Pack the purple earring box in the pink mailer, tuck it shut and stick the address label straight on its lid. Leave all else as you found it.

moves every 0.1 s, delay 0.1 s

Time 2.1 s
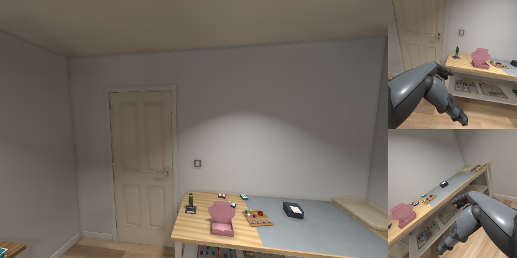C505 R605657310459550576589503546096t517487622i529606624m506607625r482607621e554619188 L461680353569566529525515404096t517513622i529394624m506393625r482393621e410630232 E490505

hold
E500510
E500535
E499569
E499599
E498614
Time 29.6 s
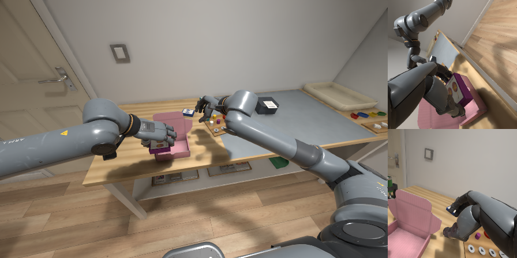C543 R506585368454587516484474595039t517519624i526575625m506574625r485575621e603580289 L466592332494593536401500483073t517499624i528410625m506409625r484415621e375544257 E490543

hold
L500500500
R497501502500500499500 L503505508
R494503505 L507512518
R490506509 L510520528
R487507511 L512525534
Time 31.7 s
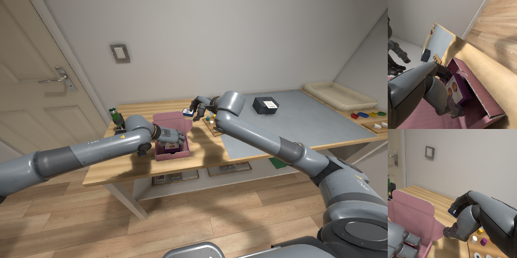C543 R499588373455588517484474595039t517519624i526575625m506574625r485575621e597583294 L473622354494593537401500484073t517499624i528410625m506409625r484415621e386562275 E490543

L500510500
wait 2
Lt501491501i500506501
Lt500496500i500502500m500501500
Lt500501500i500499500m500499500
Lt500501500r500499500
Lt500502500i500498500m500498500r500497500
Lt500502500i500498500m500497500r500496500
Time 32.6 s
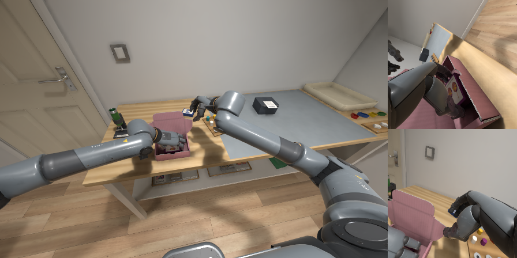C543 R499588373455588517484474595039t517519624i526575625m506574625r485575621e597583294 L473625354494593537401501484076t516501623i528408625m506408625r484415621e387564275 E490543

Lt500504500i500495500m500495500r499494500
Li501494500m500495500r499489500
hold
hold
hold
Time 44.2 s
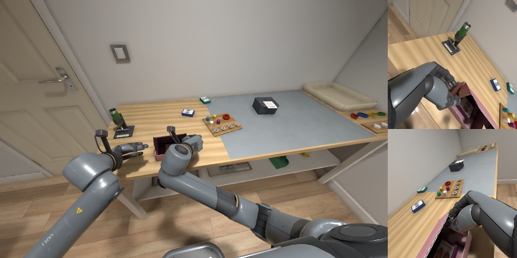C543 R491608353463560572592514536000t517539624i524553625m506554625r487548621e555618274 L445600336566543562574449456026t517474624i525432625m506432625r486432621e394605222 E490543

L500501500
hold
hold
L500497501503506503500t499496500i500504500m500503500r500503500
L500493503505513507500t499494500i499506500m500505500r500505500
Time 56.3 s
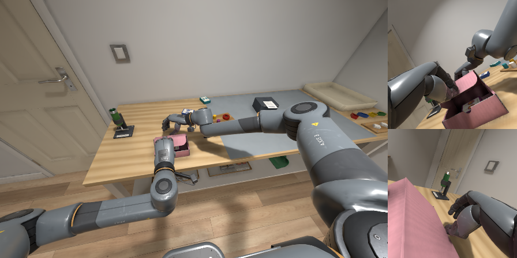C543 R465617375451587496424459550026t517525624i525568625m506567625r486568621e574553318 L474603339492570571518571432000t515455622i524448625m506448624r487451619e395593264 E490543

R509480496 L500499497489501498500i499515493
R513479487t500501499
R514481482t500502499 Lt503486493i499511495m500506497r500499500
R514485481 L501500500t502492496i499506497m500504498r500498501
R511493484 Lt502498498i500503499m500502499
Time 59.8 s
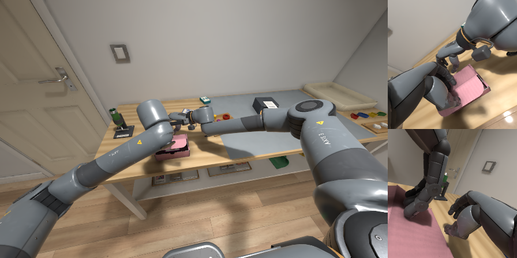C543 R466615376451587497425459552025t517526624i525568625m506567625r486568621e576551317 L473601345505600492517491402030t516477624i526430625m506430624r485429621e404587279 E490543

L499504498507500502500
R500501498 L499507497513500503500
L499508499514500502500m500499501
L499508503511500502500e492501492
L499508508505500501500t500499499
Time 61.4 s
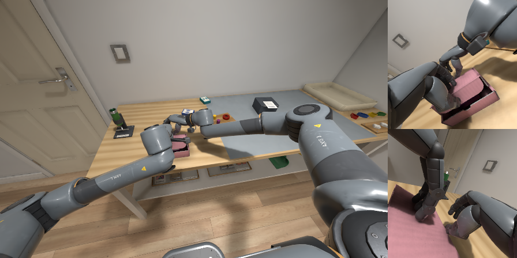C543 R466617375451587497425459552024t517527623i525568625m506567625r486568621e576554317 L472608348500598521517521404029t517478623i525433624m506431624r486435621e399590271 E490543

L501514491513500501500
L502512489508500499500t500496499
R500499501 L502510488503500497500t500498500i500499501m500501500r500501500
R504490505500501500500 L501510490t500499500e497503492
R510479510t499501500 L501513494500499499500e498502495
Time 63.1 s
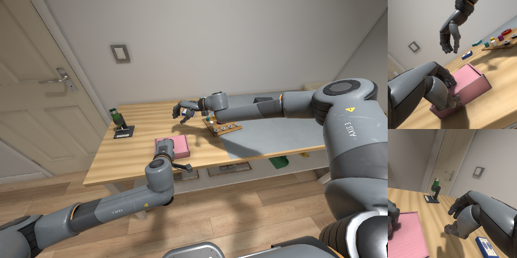C543 R480600381451587497425459552025t517526624i525568625m506567625r486568621e582537314 L473618342499591542517541410032t517477624i526430625m506427625r485430621e396596261 E490543

Lm500508499
R500501501 Lm500508499
Lm500509499
hold
R507499502500501500500t500499500i500501500m500501500r500501500 L500504499t500495500i499505500m500508499r501506500
R521497505501503500500 L500499499m500507500
R536495507503506500500 L500492499i499506500m500507499r501506500
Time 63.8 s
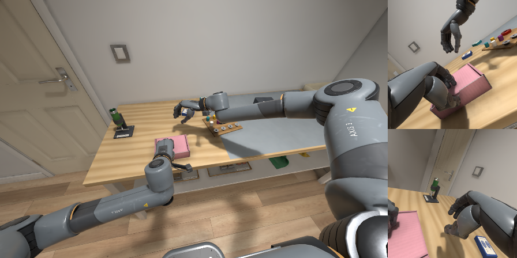C543 R482600381451587498426459553026t517525624i525568625m506568625r486568621e583536314 L473618341499591541517541410028t517475624i525433625m506428625r486433621e396596261 E490543

R548493508503508500500 L500483498498501500500t500501500i499506500m500507499r501506500
R554491509503508500500 L498479500498505501500i499506500m500506500r501506500
R556491510504509500500 L493481503497510502500i499506500m500505500r501506500e483481500
R555492510504509500500 L490486506497514502500i500505500m500505500e478476496
R554493510504509499500 L489490507497515502500m500506500e478475494
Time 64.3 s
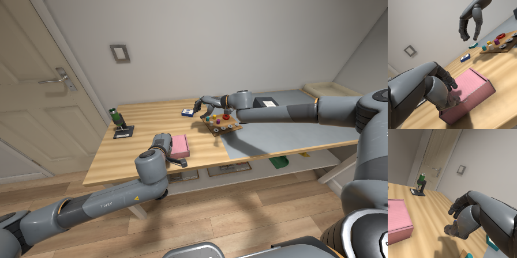C543 R509596387452587512435455561027t517525624i525569625m506568625r485569621e598535303 L471609342502593537507537407019t517475624i524442625m506438625r486442621e392591262 E490543

R555492511504509499500 L490493507497515503500t500497500m500501500
R555493510504509499500 L490493507497515503500t501487498i500506498m500502499
R556494511504509500500 L490493507497515503500t500496500i500500499m500502500
R555495511504510500500 L490494507497515503500t500495500i500499500
R555496511504510500500 L490494507497516503500t500497501
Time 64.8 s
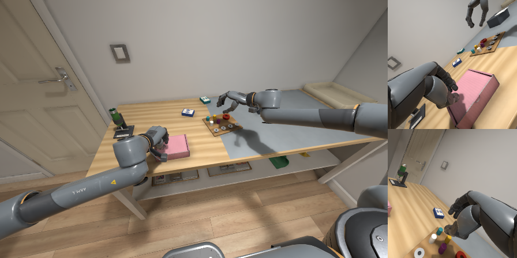C543 R539592393456586526445451568027t517525624i525569625m506568625r485569621e609535290 L466606345506595531478531408007t517468623i524446624m506443625r487443621e382578259 E490543

R555496510504510499500 L489494507496515503500t500495500
R556497510505511499500 L489494507496515503500t500497499i500501499m500501499
R555499511505512499500 L490494507497515503500t501489496i500506498m500504498
R555501511505512499500 L491495507497515502500t500498500i500499500m500500499
R554501511505512499500e505502490 L490495507497515502500m500499501
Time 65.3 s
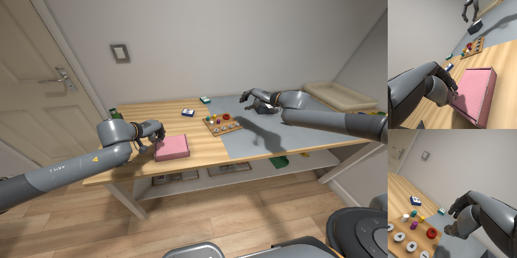C543 R569590399464583542459446573027t517525624i525569625m506568625r485569621e615536280 L461603349508597523451524416000t517460622i524447623m506446624r487443621e377564258 E490543

R555503511506513499500e504502492 L490494507497515503500
R554504511506514499500 L490494507496515503500
R554508511506515499500 L490494507496515503500
R554510512507515499500 L490494507497515503500
R553513512507516499500 L490494507497515503500
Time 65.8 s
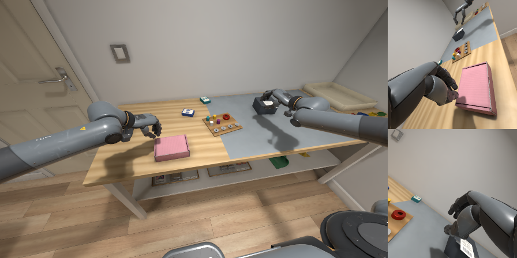C543 R599593405478578558477438575027t517525624i525569625m506568625r485569621e617539277 L455600353508599515428516432002t517462623i524444624m506444625r487443621e376553260 E490543

R552515512507517499500 L491494507496515503500
R547515511507516499500 L492494507497514503500e507494514
R538512510506513499500 L493496505497511503500
R525508506503509499500e496504509 L496497503498507502500
R511503502
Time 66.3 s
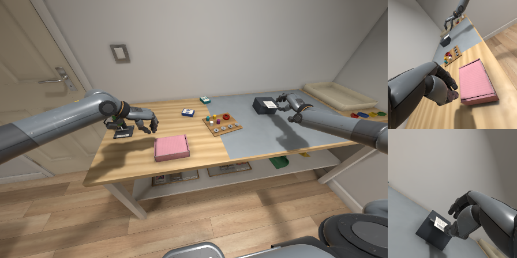C543 R624600411495571570496430571027t517525624i525569625m506568625r485569621e616545280 L451597356506600508413509451002t517462623i524444624m506444625r487443621e379549266 E490543

R501500501501501499500 L499500499500501500500
R499500500 L499500499
hold
R500504502501500500500
R499513507502500500500
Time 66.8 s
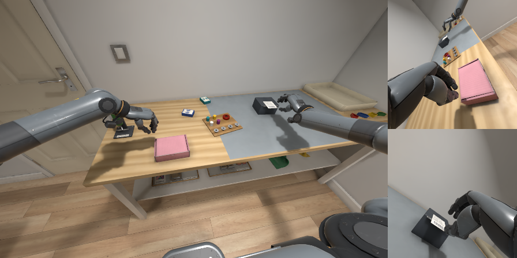C543 R626600411498570571496429570027t517525624i525569625m506568625r485569621e616546281 L451597356506600507412508452002t517462623i524444624m506444625r487443621e379549267 E490543

R498522512504500501500
R498528517506499501500
R498525519505499500500
R498515520503500500500
R498503519
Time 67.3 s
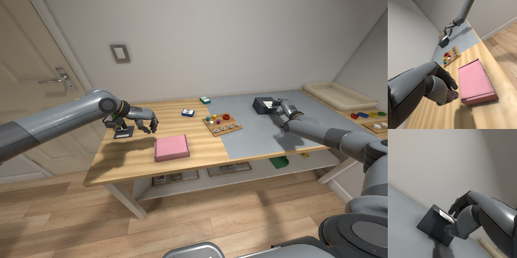C543 R625612419496565576496424565027t517525624i525569625m506568625r485569621e610558289 L451597356506600507413508452002t517462623i524444624m506444625r487443621e379549266 E490543

R499499518
R499498514
R500500507
hold
hold
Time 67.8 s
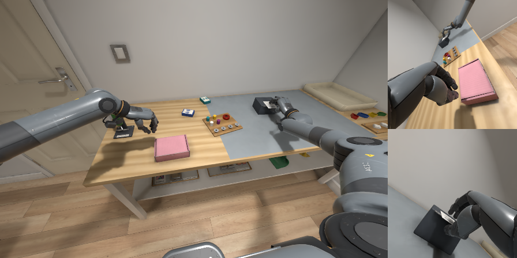C543 R624612426496564576496423564027t517525624i525569625m506568625r485569621e603565297 L451597356506600507413508452002t517462623i524444624m506444625r487443621e379549267 E490543

R500499500
hold
hold
hold
hold
R500499498
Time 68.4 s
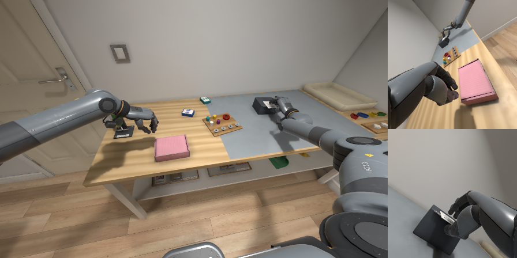C543 R624612426496564577497423564027t517525624i525569625m506568625r485569621e602565297 L451597356506600507413508452002t517462623i524444624m506444625r487443621e379549267 E490543

hold
R500499499
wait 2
Rt500505500i500497500m500497500r500497500
Rt500507500i500495500m500495500r500495500
Rt500507500i500495500m500495500
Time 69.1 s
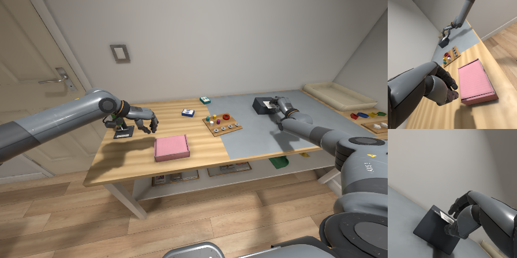C543 R624611426496564577497423564024t517527624i525567625m506567625r486567621e603564297 L451597356506600507413508452002t517462623i524444624m506444625r487443621e379549267 E490543

Rt500506500i499495500m500495500r500495500
Rt500506500i499495500m500495500r500495500
Rt500506500i499494500m500495500r500495500
Rt500506500i499494500m500494500r500495500
Rt500506500i499494500m500494500r500495500
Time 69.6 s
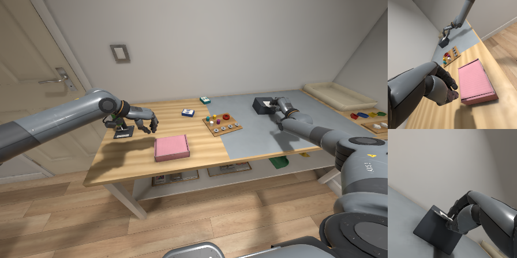C543 R624611426496564577497423564006t517536624i525559625m506559625r486559621e603564297 L451597356506600507413508452002t517462623i524444624m506444625r487443621e379549267 E490543

Rt500505500i499494500m500494500r500495500
Rt500504499i500497499m500499499r501494500
Rt501507497i500496498m500498498r501493500
Rt501511495i500495497m500498498
Rt501512496i500494498m500497499r500498499
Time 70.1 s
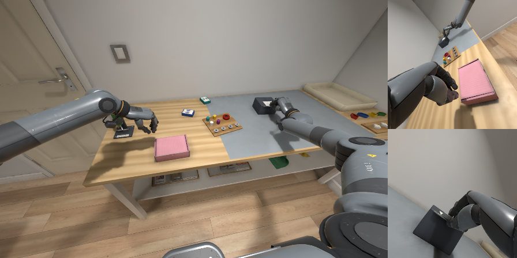C543 R624611426496564577497423564000t517541624i524554625m506555624r487552622e603564297 L451597356506600507413508452002t517462623i524444624m506444625r487443621e379549267 E490543

R500500500r500498499
R500496500r500498499
R499489501m500496498r500498499
R500483501t502509496r500498499
R500479499
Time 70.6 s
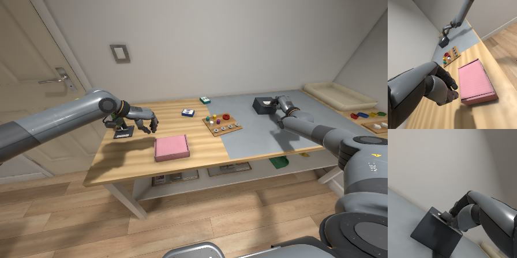C543 R624608426496564577497423564000t516542624i524554625m506555625r487549621e604563296 L451597356506600507413508452002t517462623i524444624m506444625r487443621e379549267 E490543

R501474493
R499473486e518472482
R490477477497497499500e521467476
R478486472493493498500
R464498475488489498500
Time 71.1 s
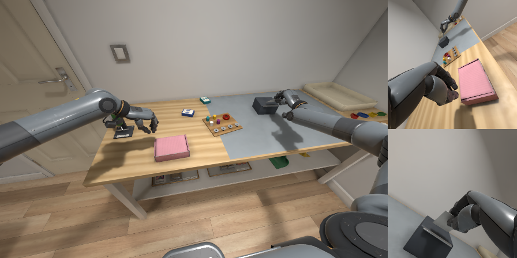C543 R621596419495566575494425566000t517541623i524554625m506554624r487549620e612551288 L451597356506600507412508452002t517462623i524444624m506444625r487443621e379549267 E490543

R453507483484487498500
R452512488484487497500
R455512490486488497500
R456511488487489497500
R453511486487489496500
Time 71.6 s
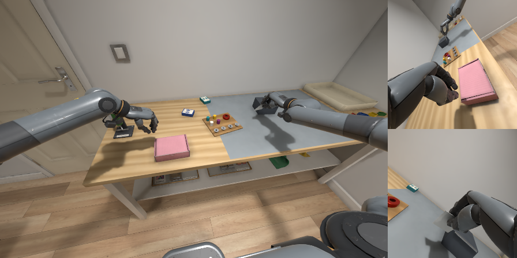C543 R598601410485584553475445580000t517541623i524554625m506554624r487549620e615543282 L451597356506600507413508452002t517462623i524444624m506444625r487443621e379549267 E490543

R451511483486489495500
R448511481486489494500
R448511478487490493500
R448511477489491492500
R448510477491492492500
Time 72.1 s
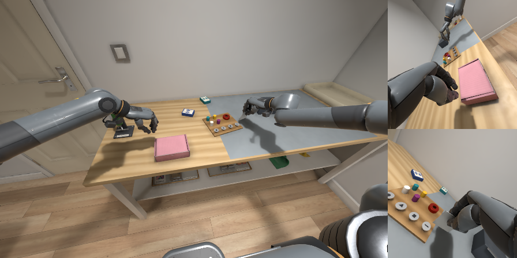C543 R572607400488595529454469583000t517541623i524554625m506554624r487549620e609530288 L451597356506600507413508452002t517462623i524444624m506444625r487443621e380549267 E490543

R447508476493494492500
R447507476495495491500
R446506476498496491500
R446505476500497492500
R446503475503499494500e494509511
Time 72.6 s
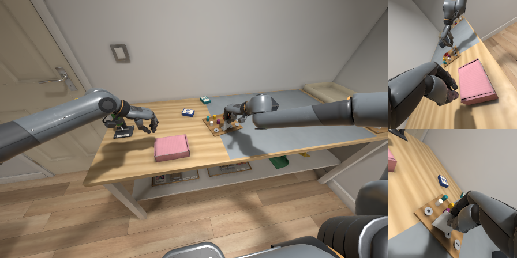C543 R543611387501598519443485581000t517541623i524554625m506554624r487549620e604525293 L451597356506600507413508452002t517462623i524444624m506444625r487443621e380549267 E490543

R446500476506500496500e492509513
R447499476508501498500
R447498476510503500500
R448496476513505502500
R448494475515506505500e480519522
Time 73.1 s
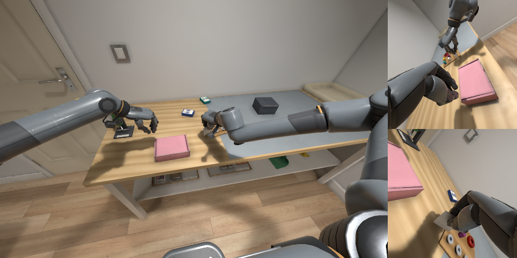C543 R515610375507594533444476580000t517541623i524554625m506554624r487549620e599532301 L451597356506600507413508452002t517462623i524444624m506444625r487443621e379549267 E490543

R449492474517507509500e473521524
R450489474519509512500e467525526
R454488473519510515500
R458488473519510518500
R463488473519510520500e457539517 L500501500
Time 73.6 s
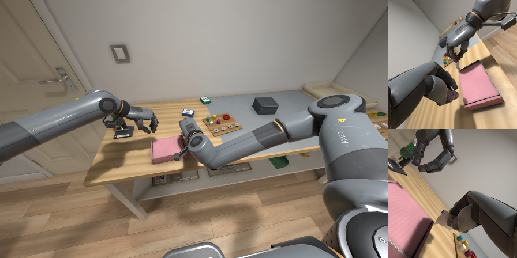C543 R488604361496579561466441573000t517541623i524554625m506554624r487549620e585545313 L451597356506600507413508452002t517462623i524444624m506444625r487443621e380549267 E490543

R468490475518510520500e454536513
R472498478516509519500e454538507 L500501500
R477508482512508515500e460536502 L501501500500501500500
R488517490507504508500e474524499
R497519498e489515497
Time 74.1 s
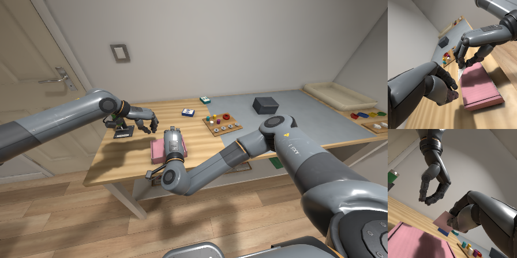C543 R472602350485555582500417556000t517541623i524554625m506554624r487549620e562565319 L451597356506600507412508453002t517462623i524444624m506444625r487443621e380549267 E490543

R501511501e498506498
R501504500
hold
Rt501509497i500494497m500497499
R499500500500499499500 L501502500
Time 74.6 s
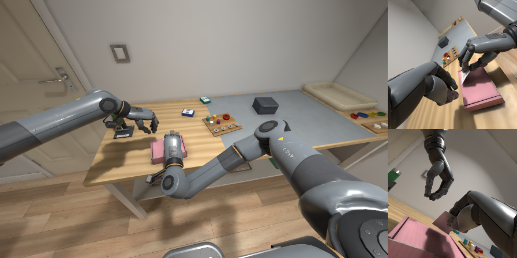C543 R472606350485554583501416555000t517541623i524554625m506554624r487549620e560569318 L451598356506600507412508453002t517462623i524444624m506444625r487443621e380550267 E490543

R497500500501494496500 L503506500500498500500
R494501500502489493500 L505510500500496500500
R493501500502487492500 L506511499500495500500
R494500500501488492500 L506510499500496500500
hold
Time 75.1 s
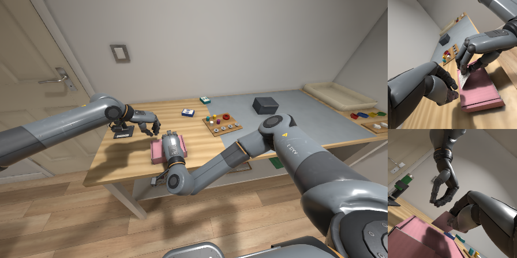C543 R469606350478554581484416552000t517541623i524554624m506555625r487549620e562564319 L453602356505600507415508448002t517462623i524444624m506444625r487443621e380551267 E490543

R500500500500498499500
R500500500
L500500500
R500500500500501501500e496499501 L503502501
R499502500499505502500 L510507504
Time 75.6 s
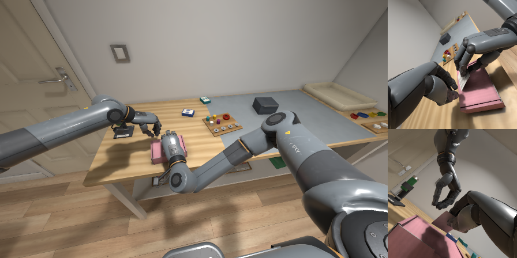C543 R468606350476555580480416551000t517541623i524554624m506555625r487549620e563562319 L454603356505600507415508447002t517462623i524444624m506444625r487443621e380551267 E490543

R498505500499508503500 L516511507
R499508498501508504500 L518513507
R500510496505505504500 L518514505
R501512493508501503500 L517513504
R502512493508500502500 L514512503
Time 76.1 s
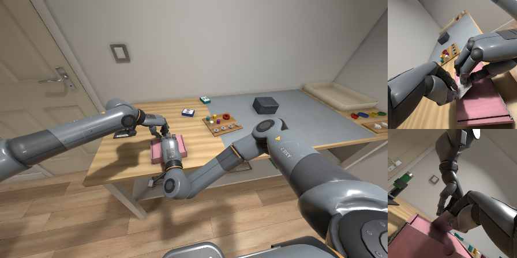C543 R468610349482550585491414549000t517541623i524554624m506555625r487549620e558568319 L462609359505600507415508448002t517462623i524444624m506444625r487443621e384555273 E490543

R501507496 L508511501
L502509500
L500508499
L500508499e500499500
L500509499
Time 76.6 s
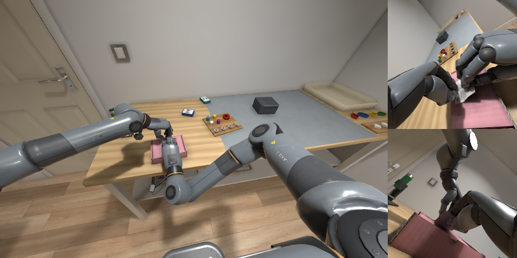C543 R468612348481545587492411544000t517541623i524554624m506555625r487549620e556572318 L465614359505600507415508448002t517462623i524444624m506444625r487443621e386558275 E490543

L499509500
Rt501509498m500496498
Lt499502501
hold
hold
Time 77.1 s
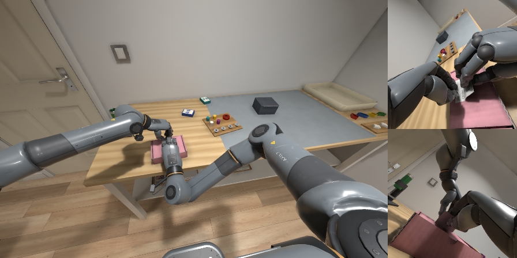C543 R468612348481545587491411544000t516541624i524553624m506555625r487549620e556572318 L465615360505600508415509448001t518461623i524444624m506444625r487443621e386558276 E490543

R500498503492500498500t501506498i500497499m500497498e505492502 Lt498503501
R500497505483500496500t500501500i500499500m500499500
R499497505479500495500t500499500i500501500m500501500r500501500 Lt498504501
R500497505479501494500t500498500i500501500m500502500r500502500e512485503
R500498505479500494500t500497500i500502500m500502500r500503500e510486502 Lt499505501
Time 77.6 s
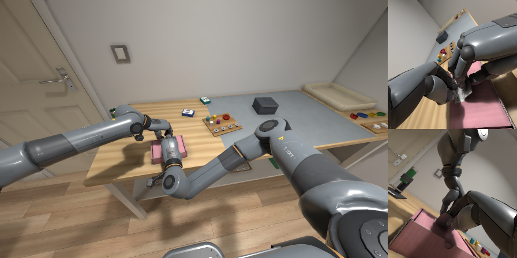C543 R468612349484565574487424564000t517540624i524554624m506556625r487549620e560568319 L465615360505600508415509448001t516461623i524444624m506444625r487443621e386558276 E490543

R499500504479500494500t499497500i500503500m500503500r500503500e510486502
R499500502480500495500t499491500i501507500m500506500r499508500
R500500502482500495500t500488500i501507501r499508500
R501500499487500496500t500490499r499509501 Lt500505502
R501500494494500498500t500493499i500502500r499506501 L499509500
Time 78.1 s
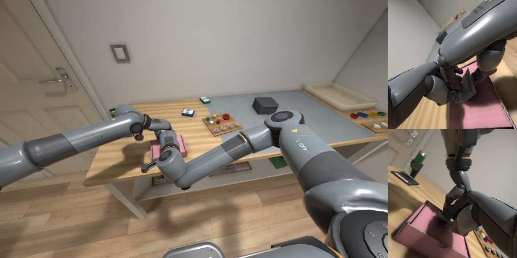C543 R468612349492588546481453586014t517532624i525561625m506562625r486558620e564561320 L465615360505600508415509448002t517462623i524444624m506444625r487443621e386558275 E490543

R502499490497500500500t499494499
R503498487
R504498485499500500500t499500500 Lt496506501
R504500486t500504501e501499500 Lt496506501
R503501491 Lt496506501
